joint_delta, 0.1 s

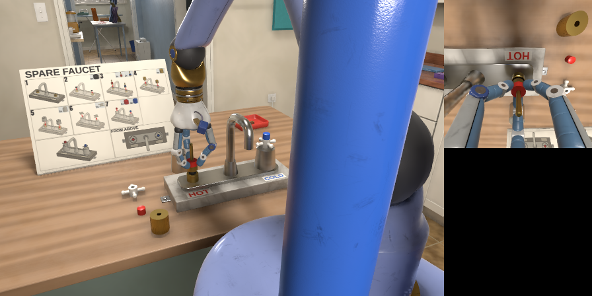R joints 2 34 13 105 -11 42 -43, 515 64 935, 1 0 -100, 51 86 0, 20, tips 0 -17 146, 16 9 147, -16 9 147. Torso joints 580. Base. Camera -179 263 1290, 85 -34 -41, -37 -93 -1

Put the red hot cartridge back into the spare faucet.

R499505498501498493501485t500509496i486494493m513493494
